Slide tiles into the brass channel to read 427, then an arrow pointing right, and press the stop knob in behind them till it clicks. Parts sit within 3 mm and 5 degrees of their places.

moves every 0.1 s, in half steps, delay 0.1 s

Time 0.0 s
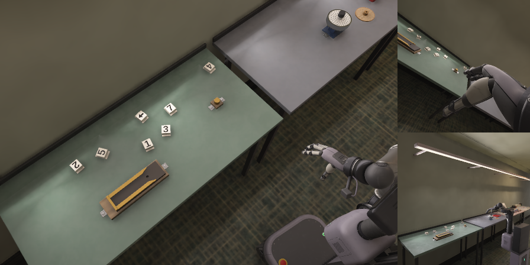C564 R590742339468595505447478582080t513490603i518589604m503590605r489590602e669749351

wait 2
Ri501500500r500491501
Rm501500500r500464495
Ri502500500m502500500r502446473
Rr502456456
Rr502479460
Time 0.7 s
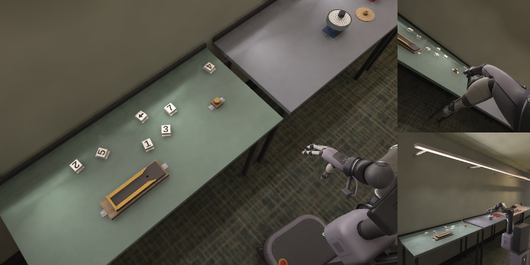C564 R590742339468595505447478582080t513490603i519589604m504590605r489555597e669749351

hold
hold
Rr500500497
R499498498
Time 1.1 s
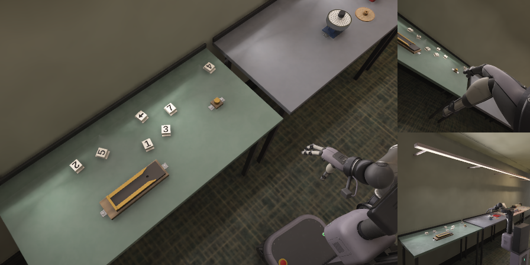C564 R590742339468595505447478582080t513489603i520589604m505590605r491534557e669749351

R499492498e500492500
R499482498e500482500
R498472501e501472502
R498462501e501462502
R498454501e500454500
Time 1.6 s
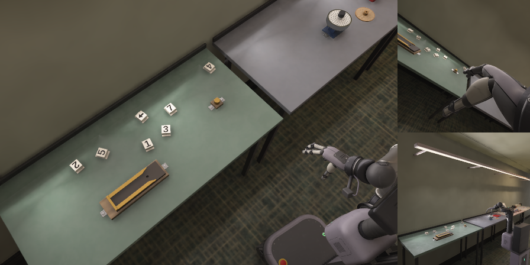C564 R590739339468595505447478582080t513489603i520589604m505590605r491534556e669746351

R499444498e499448498
R499438498e498446494
R499438498e498446494
R500440500e498448496
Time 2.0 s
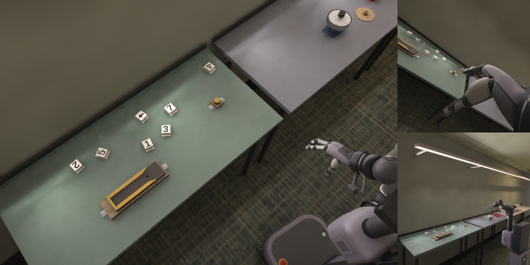C564 R590730339468595505447478582080t513489603i520589604m505590605r491534556e669738350

R500446500e499448498
R498450501e501450502
R497450499e501450502
R497448499e500448500
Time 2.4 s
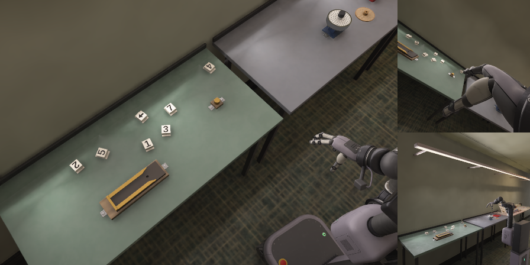C564 R590720339468595505447478582080t513489603i520589604m505590605r491534556e668729350

R499446498e499448498
R499448498e500448500
R500450500e501448502
R498448501e501448502
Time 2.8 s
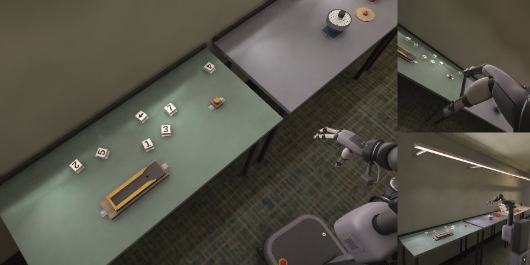C564 R590712339468595505447478582080t513489603i520589604m505590605r491534556e668719350

R498450501e501448502
R499446498e500448500
R499448498e500448500
R499446498e500448500
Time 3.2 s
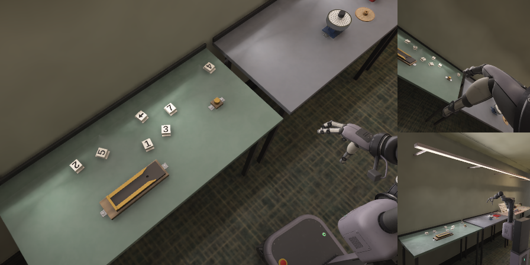C564 R590702339468595505447478582080t513489603i520589604m505590605r491534556e668710350

R497450499e501448502
R498448501e501448502
R498448501e500448500
R500446500e500448500
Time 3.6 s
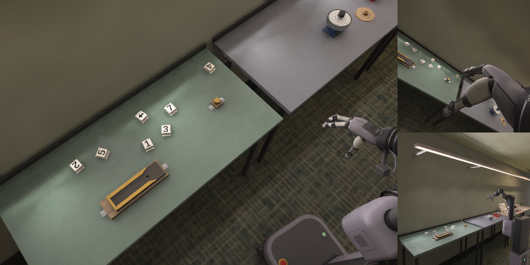C564 R590693339468595505447478582080t513489603i520589604m505590605r491534556e668701350

R499448498e500448500
R499446498e500448500
R499448498e500448500
R499448498e500448500
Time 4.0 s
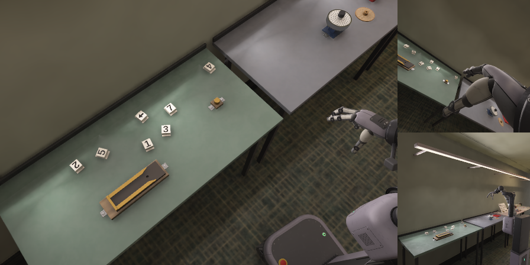C564 R590683339468595505447478582080t513489603i520589604m505590605r491534556e668692350

R499448498e500448500
R498450501e500448500
R498450501e500450500
R498452501e501450502
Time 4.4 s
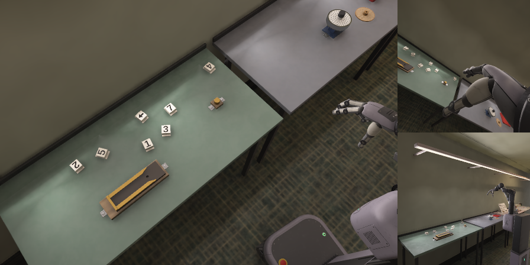C564 R590674339468595505447478582080t513489603i520589604m505590605r491534556e668683350

R499458498e504450505
R499468498e505458507
R499478498e502470506
hold
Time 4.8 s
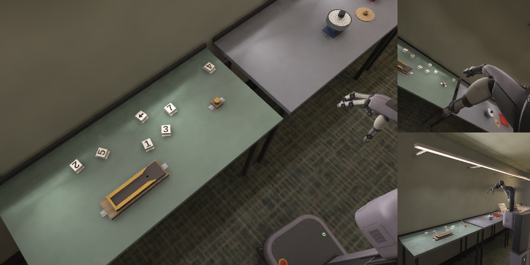C564 R590667339468595505447478582080t513489603i520589604m505590605r491534556e669674350

hold
hold
hold
B505500506
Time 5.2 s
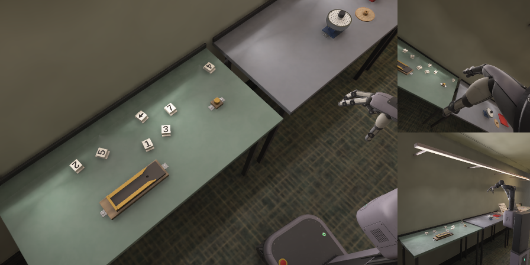C564 R590665339468595505447478582080t513489603i520589604m505590605r491534556e669673351

B514500516
B525501529
B535502542
B544503553
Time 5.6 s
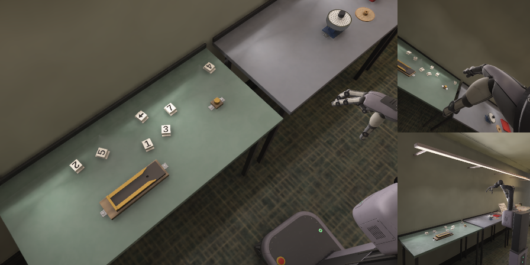C564 R584665340468595504442477578080t513489603i520589604m505590605r491534556e663673356

B552503562
B558504569
B562505574
B564506577
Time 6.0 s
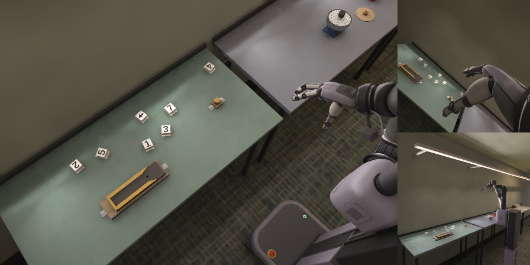C564 R561665344468595497428478566080t513489603i520589604m505590605r491534556e638673373

B565506578
B564506577
B561505573
B556504567
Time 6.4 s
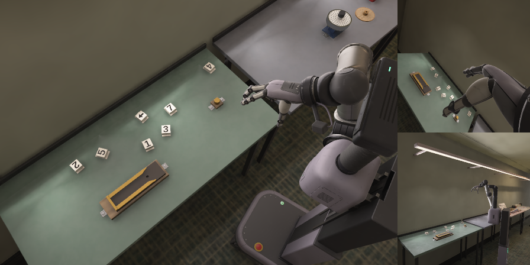C564 R535665343469595491416478550080t513489603i520589604m505590605r491534556e601673388

B549503560
B541503550
B532502539
B523501527
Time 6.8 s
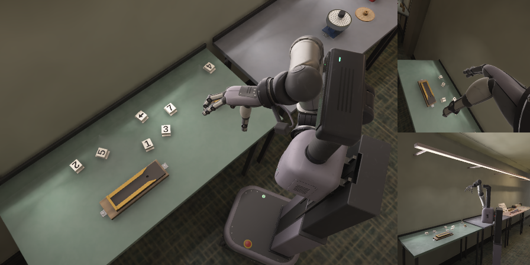C564 R511666337472595485408478533080t513489603i520589604m505590605r491534556e571673393

B512500514
hold
hold
hold
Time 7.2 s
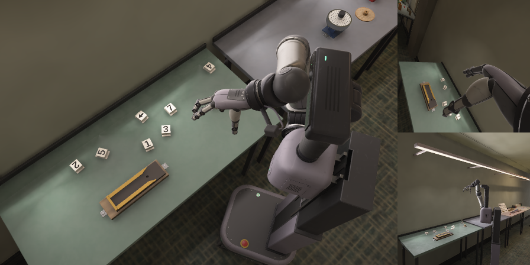C564 R508665335472595484407478529080t513489603i520589604m505590605r491534556e562673394

hold
hold
R492510508500504500500t500505501i500492501m500495500
R494524516497508499500t500512501i500485501m500488500
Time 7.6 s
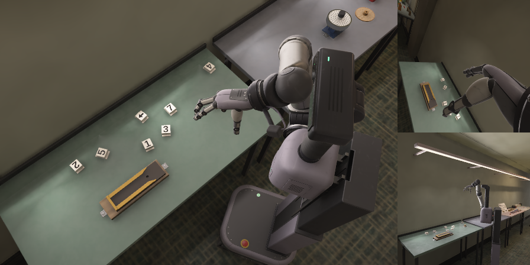C564 R508665335472595484407478530080t513489603i520589604m505590605r491534556e562673394

R486546534494518500500m500488500
R479568552491526499500t500513500i500489500m500488500
R471586571491532499500t500505500i500496500m500494500
R467596581489534500500t500506500i500496500m500495500
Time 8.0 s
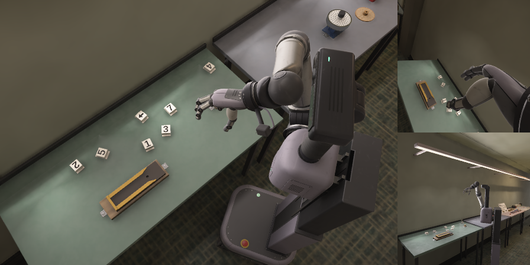C564 R505674341470594484411479541058t513504604i520572605m505575605r491534556e562674400

R467596587490536502500i500499500m500499500
R471596590490536502500t500509500i500497500m500497500r500500499
R473592591490536502500t500502500i500499500m500499500r501500500
R474590593490534502500t500508500i500495500m500495500r500500499
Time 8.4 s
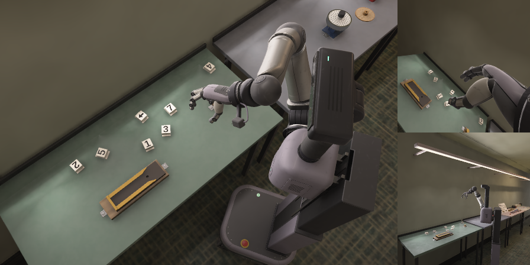C564 R499691357466593485422481560048t513510605i520570605m505572605r491534555e562680413

R476588597490532502500t500498500i500501500m500498500r500500501
R479586600493532503500m500499500
R482584603493532503500
R485584604493532503500
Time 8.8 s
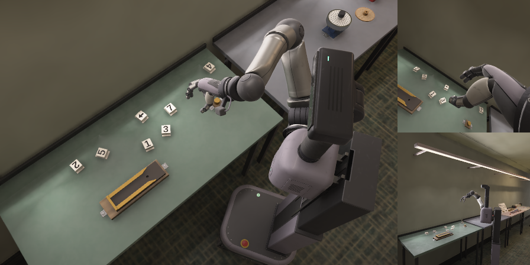C564 R495707374461591486436484575047t513510605i520570605m505570605r492534556e564688424

R489582602493530505500
R491582603493530505500e525562555
R497580606493530505500
R499580607493530505500
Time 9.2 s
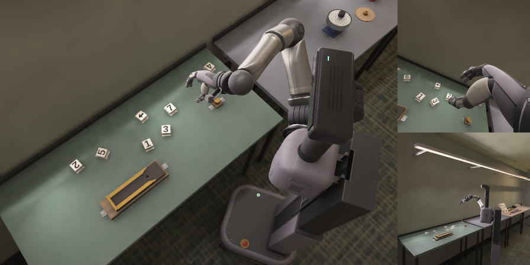C564 R492721393457590489452487586048t513509604i520570605m505570605r492534556e568697435

R503580605494530507500
R505580604494530507500
R508580603496532506500
R511582604496532506500
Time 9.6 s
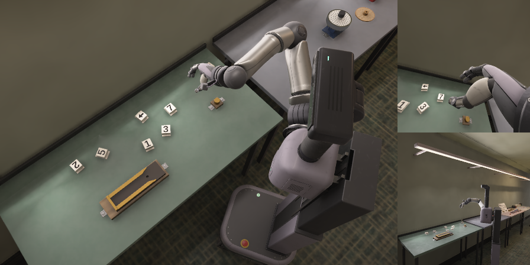C564 R492736413452587494469489594048t513509604i520570605m505570605r492534556e575709443

R515584602496532506500
R517584601495532509500
R520584600495532509500
R522586599497532508500
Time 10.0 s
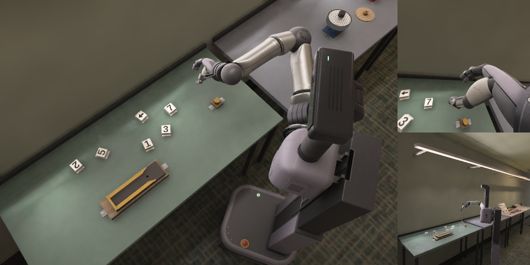C564 R494750431448585501488491599048t513509604i520570605m505570605r492534556e583719447

R525588596498532510500
R527590595498534510500
R528590592498534510500
R530592592498534510500
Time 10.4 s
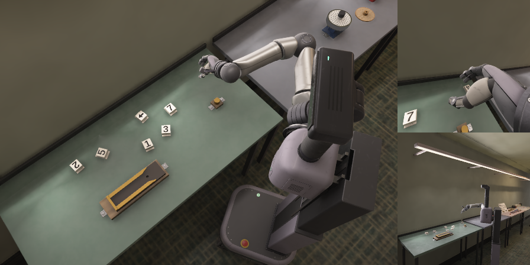C564 R498766449444582510508494599048t513509604i520570605m505570605r492534556e590728449

R531594589499536509500
R532596586500536511500
R532596582500536511500
R536598580500538511500
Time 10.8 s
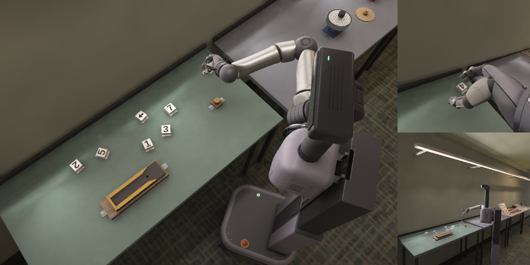C564 R503783466442579521529496595048t513509604i520570605m505570605r492534556e593733449

R537600578500538511500
R537600573503538512500
R534594566503534512500
R532584556502532510500
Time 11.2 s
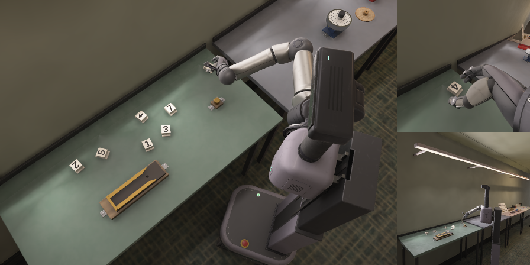C564 R508798478443576533548498588048t513509604i520570605m505570605r492534556e589735450

R524562542503524507500
R518544527502518504500
R511522515e490512498
Re502512499
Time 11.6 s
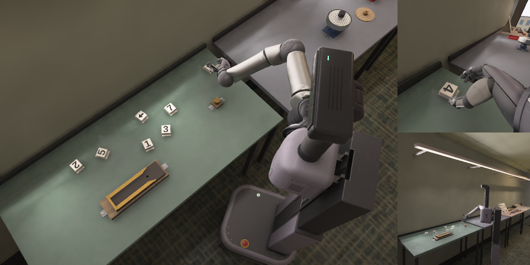C564 R513811488446572543562500578048t513509604i520570605m505570605r492534556e583737449

hold
hold
hold
R496506502
